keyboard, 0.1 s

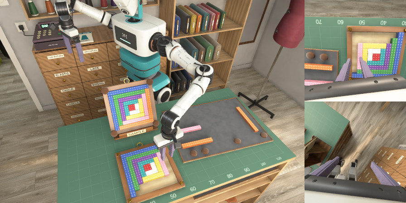R -445 595 1048, 0 100 0, -69 0 72, 128. L 70 864 552, 0 100 0, -88 0 -47, 35. Base. Camera 939, 0 68 74, 100 0 0

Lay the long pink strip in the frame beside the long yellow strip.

L> d7 r3 w11 q4
